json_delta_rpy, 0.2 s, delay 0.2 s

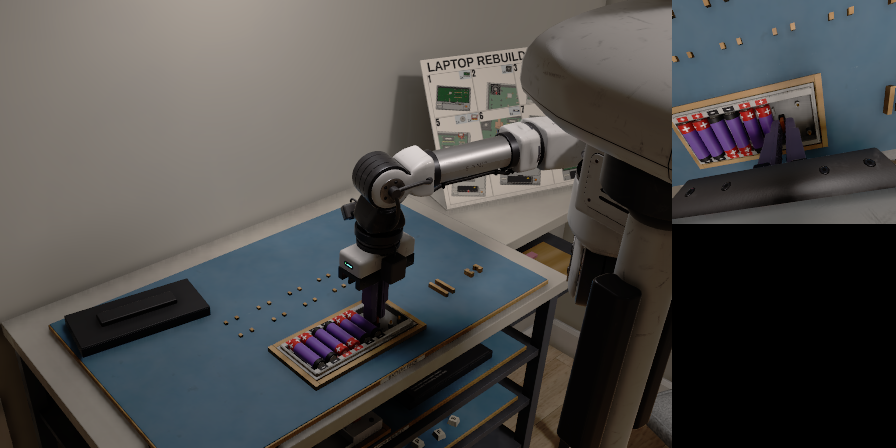R 576 95 41, 1 0 -100, 18 -98 0, 7. Camera -206 634 732, 75 -45 -50, -51 -86 1

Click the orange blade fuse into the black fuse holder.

{"arm": {"position": {"x": 10.9, "y": -6.5, "z": 15.1}, "rotation": {"roll": -0.2, "pitch": 0.0, "yaw": 4.5}, "grip": 0.25}}
